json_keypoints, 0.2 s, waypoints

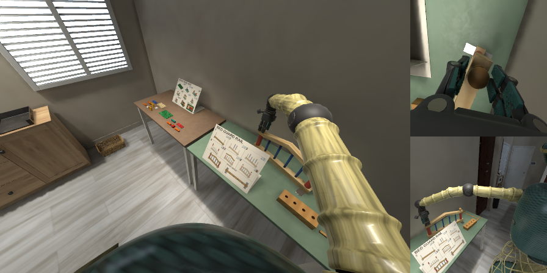R 1037 -109 222, 0 0 -100, 85 -53 0, 47. Base. Camera 128 29 883, 69 26 -68, 35 -94 0
{"arm": {"points": [1037.0, -109.1, 342.1, 1009.2, -91.5, 222.0, 1065.6, -127.1, 222.2]}, "base": [0.0, 0.0, 0.000]}

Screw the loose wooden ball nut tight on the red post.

{"arm": {"points": [1036.4, -107.8, 339.7, 1004.2, -105.2, 219.4, 1070.5, -111.9, 220.0]}}
